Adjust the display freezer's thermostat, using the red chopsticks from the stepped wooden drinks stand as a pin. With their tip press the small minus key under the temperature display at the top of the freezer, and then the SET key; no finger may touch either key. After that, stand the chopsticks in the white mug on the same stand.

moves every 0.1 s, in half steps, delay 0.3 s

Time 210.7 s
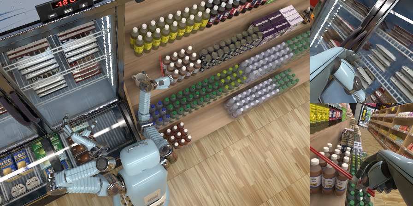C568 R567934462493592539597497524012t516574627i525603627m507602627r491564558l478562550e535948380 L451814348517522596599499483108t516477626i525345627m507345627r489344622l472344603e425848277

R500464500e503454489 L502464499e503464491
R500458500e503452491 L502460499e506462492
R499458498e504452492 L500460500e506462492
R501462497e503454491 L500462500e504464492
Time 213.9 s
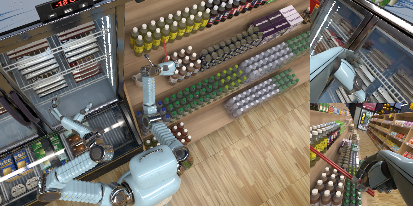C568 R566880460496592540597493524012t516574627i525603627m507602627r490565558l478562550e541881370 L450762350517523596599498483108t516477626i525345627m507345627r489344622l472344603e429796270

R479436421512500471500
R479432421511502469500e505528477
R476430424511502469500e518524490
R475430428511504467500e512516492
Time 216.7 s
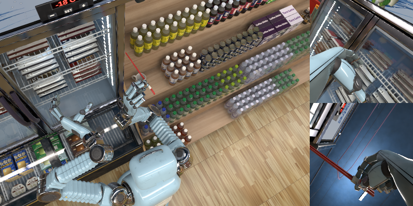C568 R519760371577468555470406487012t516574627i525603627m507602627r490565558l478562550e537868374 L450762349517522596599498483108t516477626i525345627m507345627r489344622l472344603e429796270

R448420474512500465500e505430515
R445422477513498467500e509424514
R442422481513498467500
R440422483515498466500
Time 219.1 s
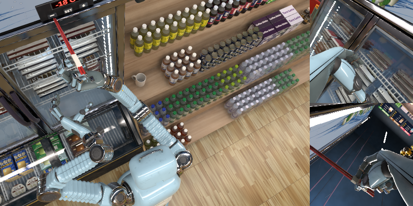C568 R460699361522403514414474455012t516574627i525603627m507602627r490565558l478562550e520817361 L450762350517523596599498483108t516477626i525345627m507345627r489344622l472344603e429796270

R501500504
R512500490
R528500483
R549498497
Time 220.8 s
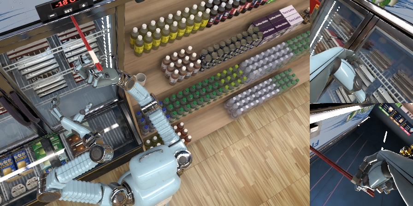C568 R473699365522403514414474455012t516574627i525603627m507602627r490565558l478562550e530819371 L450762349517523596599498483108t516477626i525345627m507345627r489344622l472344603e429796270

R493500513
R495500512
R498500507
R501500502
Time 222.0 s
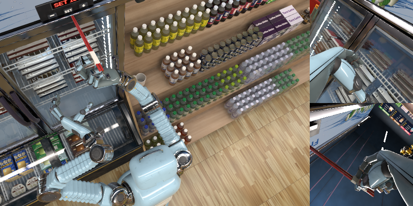C568 R474698363522403515414474455012t516574627i525603627m507602627r490565558l478562550e532818372 L450762349517523596599498483108t516477626i525345627m507345627r489344622l472344603e429796270

hold
hold
R502498499
hold
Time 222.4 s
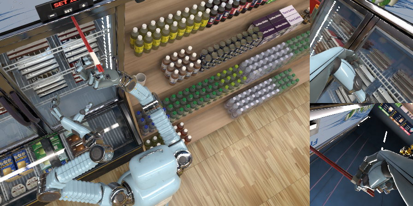C568 R474699363522403514414474455012t516574627i525603627m507602627r490565558l478562550e533818372 L450762349517523596599498483108t516477626i525345627m507345627r489344622l472344603e429796270

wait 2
R517510501503502503500
R537520505506506505500
R559534513506508506500
R575544518507508508500
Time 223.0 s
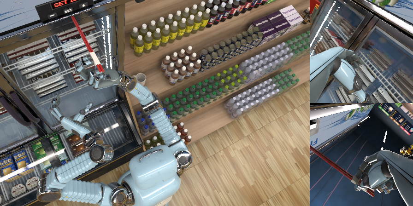C568 R475699363522403514414474455012t516574627i525603627m507602627r490565558l478562550e533818372 L450762349517522596599498483108t516477626i525345627m507345627r489344622l472344603e429796270

R580554521507508510500
R581560523505510511500
R578564528504510511500
R577566530502508512500
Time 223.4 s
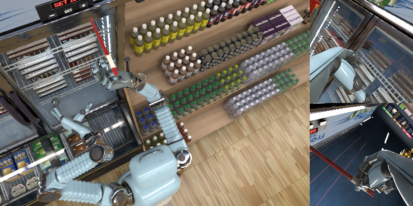C568 R488707366527404508413472459012t516574627i525603627m507602627r490565558l478562550e542826380 L450762350517523596599498483108t516477626i525345627m507345627r489344622l472344603e429796270

R571570532499508511500
R566572536497506511500
R563574539495506512500
R557578541491506511500
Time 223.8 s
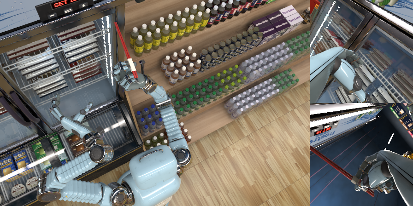C568 R506722372535406505413466465012t516574627i525603627m507602627r490565558l478562550e553843386 L450762350517523596599498483108t516477626i525345627m507345627r489344622l472344603e429796270

R552578545488504510500
R548578548487504511500
R544582547487504511500e479594452
R540584548484502509500e477588446
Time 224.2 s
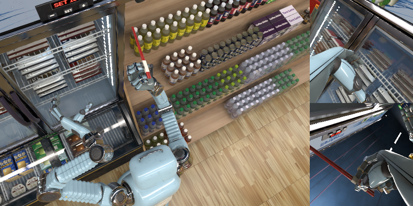C568 R520742383542410509414458471012t516574627i525603627m507602627r490565558l478562550e558869382 L450762349517523596599498483108t516477626i525345627m507345627r489344622l472344603e429796270

R535582552482502508500e480580443
R533582552480502508500e481572441
R531584553480502508500e481566441
R525584553477500507500e483558440
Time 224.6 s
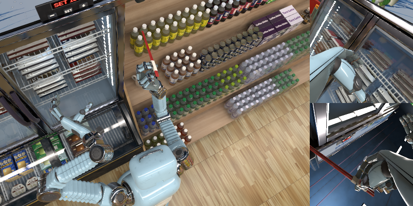C568 R529760394547414519416450479012t516574627i525603627m507602627r490565558l478562550e556888372 L450762349517523596599498483108t516477626i525345627m507345627r489344622l472344603e429796270

R521584554477500507500e486550442
R521582554475500508500e486544443
R519582555475500506500e490538447
R515582554475500506500e493532452
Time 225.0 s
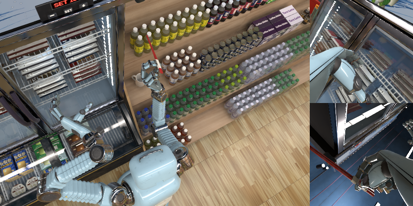C568 R535780407551421533419443488012t516574627i525603627m507602627r490565558l478562550e554902359 L450762350517523596599498483108t516477626i525345627m507345627r489344622l472344603e429796270

R515584556473500506500
R514584557473498506500
R511582555472498505500e511522469
R509582556472498505500e517520474
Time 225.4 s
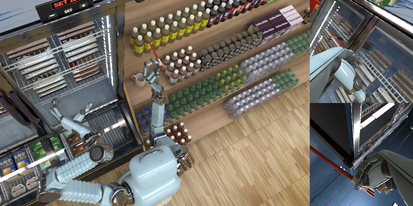C568 R539796418554430546421439499012t516574627i525603627m507602627r490565558l478562550e553908351 L450762349517523596599498483108t516477626i525345627m507345627r489344622l472344603e429796270

R509582556470498505500e519516479
R507582556470498505500e522514483
R505582557470498503500e519512488
R505582557470498503500e518510492
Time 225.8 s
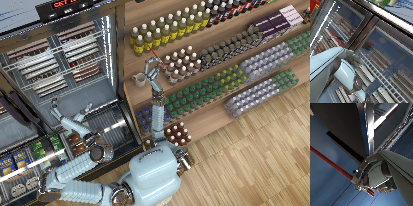C568 R541816432555443561423437511012t516574627i525603627m507602627r490565558l478562550e554913343 L450762349517523596599498483108t516477626i525345627m507345627r489344622l472344603e429796270

R505582557470498505500e522508497
R505582555470496503500e525506500
R505582555470496503500
R505582557468496504500
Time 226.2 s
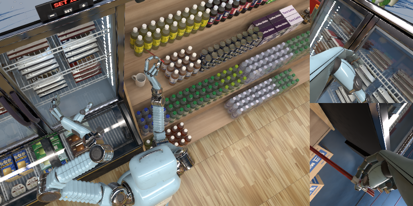C568 R543835445556461573425438524012t516574627i525603627m507602627r490565558l478562550e558915340 L450762349517523596599498483108t516477626i525345627m507345627r489344622l472344603e429796270

R505582557468496504500
R505582555468496504500
R505582555467494502500
R505584555469494501500
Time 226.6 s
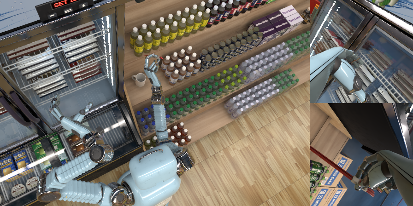C568 R543855458555481582426444536012t516574627i525603627m507602627r490565558l478562550e563916341 L450762349517523596599498483108t516477626i525345627m507345627r489344622l472344603e429796270

R507584555470494503500
R509582554468492504500
R509584554468492504500
R512584551470492503500
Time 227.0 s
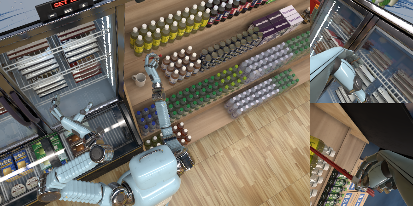C568 R545875471552502585426452546012t516574627i525603627m507602627r490565558l478562550e572915347 L450762349517523596599498483108t516477626i525345627m507345627r489344622l472344603e429796270

R512578546471492503500
R513570542475490501500
R511552530482492502500
R508532518488496502500
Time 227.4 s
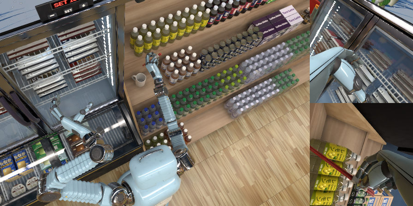C568 R547895483547523585424462553012t516574627i525603627m507602627r490565558l478562550e581910355 L450762350517523596599498483108t516477626i525345627m507345627r489344622l472344603e429796270

R502516508492496502500
hold
R500498500
R500498500500500500500
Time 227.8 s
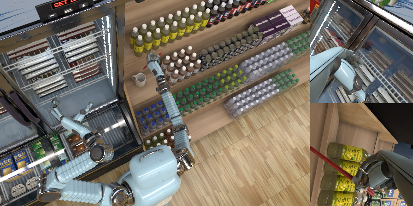C568 R549906489544534583422467554012t516574627i525603627m507602627r490565558l478562550e587904362 L450762350517523596599498483108t516477626i525345627m507345627r489344622l472344603e429796270

hold
R498508501e500508500 L500508500e499510509
R500522500e501522502 L499522503e496526514
R500538500e503538501 L497538505e495538516
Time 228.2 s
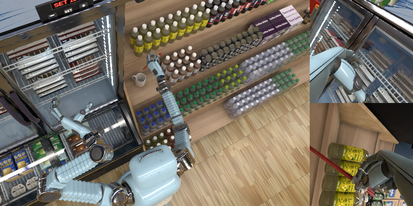C568 R549906489543535583422468554012t516574627i525603627m507602627r490565558l478562550e588903362 L450762350517523596599498483108t516477626i525345627m507345627r489344622l472344603e429796270

R500548500499500498500e500546500 L499548503e492546515
R500550500e498548501 L500548500e493546513
R500546500e500546500 L500546500e495542512
R500542500e503544501 L500540500e496540514
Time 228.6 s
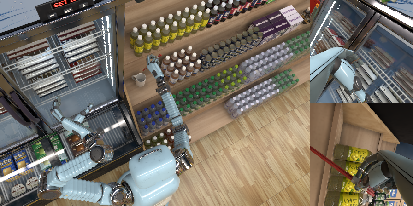C568 R549913489543535583422468554012t516574627i525603627m507602627r490565558l478562550e588907362 L450768350517523596599498483108t516477626i525345627m507345627r489344622l472344603e428802272

R500538500e504544501 L500538500497500499500e496538514
R499536498e505544503 L500536500e498538513
R501538497e504546501 L500538500500500500500e496540514
R500538500e505544503 L502538499e495540512
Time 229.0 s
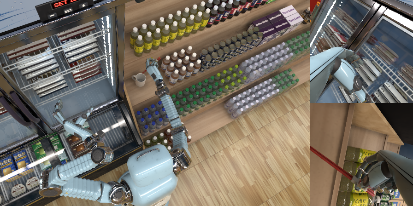C568 R549925489543535583422468554012t516574627i525603627m507602627r490565558l478562550e588920363 L449780350517523596599498483108t516477626i525345627m507345627r489344622l472344603e427814276

R500538500e505544503 L501538497e495538512
R500532500e505544503 L501534496e495538512
R502522499e510542505 L503526495e500532513
R502508499503500501500e510526505 L503512495e502518506
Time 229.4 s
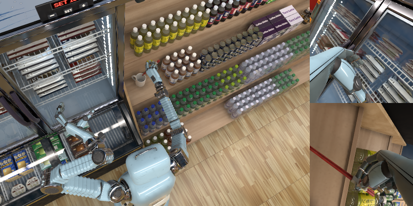C568 R549932489543535583422469554012t516574627i525603627m507602627r490565558l478562550e589928363 L450787350517523596599498483108t516477626i525345627m507345627r489344622l472344603e426821278

Re504508501 L503500497
R499496498 L503498495503500501500
L499502498
hold
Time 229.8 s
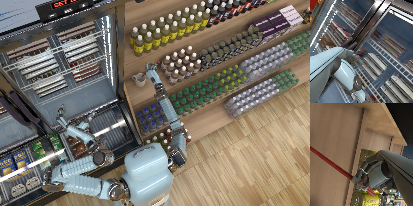C568 R549936489543534584422467553012t516574627i525603627m507602627r490565558l478562550e591936364 L450792350517523596599498483108t516477626i525345627m507345627r489344622l472344603e426827280

hold
R499512498498500501500
R494530495
R488548495
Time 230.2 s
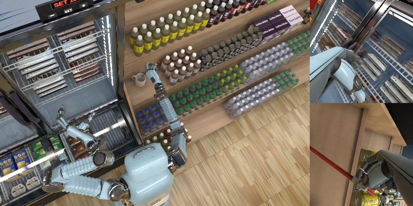C568 R549936489543534584422467553012t516574627i525603627m507602627r490565558l478562550e591936364 L450792350517522596599498483108t516477626i525345627m507345627r489344622l472344603e426827280

R484562497
R484568495
R484570495
R484560495
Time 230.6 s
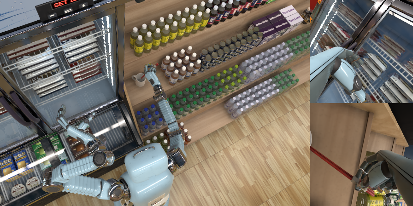C568 R547944489543535583422468554012t516574627i525603627m507602627r490565558l478562550e588938362 L450792350517522596599498483108t516477626i525345627m507345627r489344622l472344603e426827280

R486542496
R492530496
R495522497
R497514499
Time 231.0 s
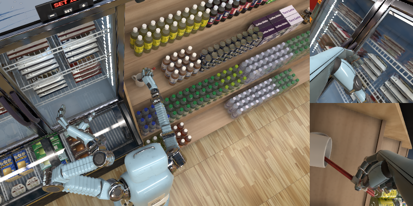C568 R543958488542535583422467553012t516574627i525603627m507602627r490565558l478562550e576942359 L450792350517522596599498483108t516477626i525345627m507345627r489344622l472344603e426827280

R497508499
hold
hold
Rt502509497i500494498
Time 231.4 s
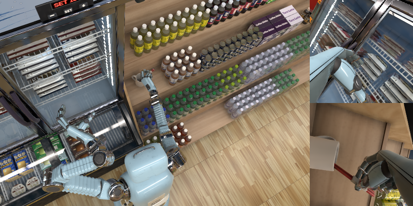C568 R542963487543535583422468554012t516574627i525603627m507602627r490565558l478562550e571942358 L450792350517522596599498483108t516477626i525345627m507345627r489344622l472344603e426827280

Rt501504499i500497499m499497499
Rt500499500i499500500m500501500
Rt500498499i499503500m500502500
Rt500496500i500505500m501505500
Rt500493500i500510500m500511499r500499503l501499503
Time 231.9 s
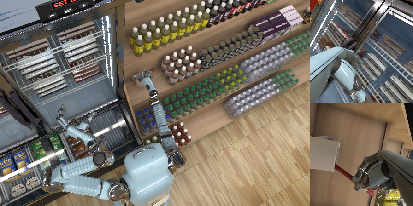C568 R542963487543535583422468554012t516574627i526603627m507602627r490565558l478562550e571942358 L450792350517522596599498483108t516477626i525345627m507345627r489344622l472344603e426827280

Rt500491500m500509500r500500505l501499504
Rt500494500i500504500m499505500r501497506l502499508
Rt500496501r501499508l500500505
Rt501503499r500501505l500500504
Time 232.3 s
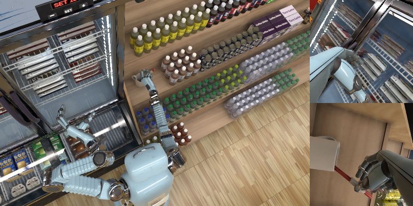C568 R542963487543535583422468554023t516569627i525609627m507608627r490564558l478562551e571942358 L450792350517522596599498483108t516477626i525345627m507345627r489344622l472344603e426827280

Rt501504498m500499500r499501505l501500502
R502492493t500501499i500502501m500501500l501500502
R504482480t500501499i500499500m500499500r500500503l501500502
R508470464t500495500i500505500m500505500r500500502l501500502
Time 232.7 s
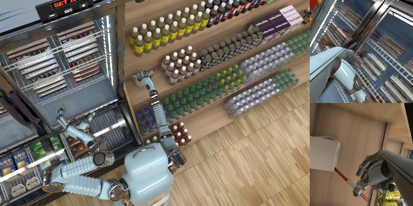C568 R542963487543535583422468554033t516564628i525613627m507613627r491563567l478561559e571942358 L450792350517522596599498483108t516477626i525345627m507345627r489344622l472344603e426827280

R508458451t500498500i500502500m500502500
R507446441t500493501i500507500m500507500r500500501l501500501
R507438437t500499500i500501500m500501500l501500501
R507434435t500493500i500506500m500507500
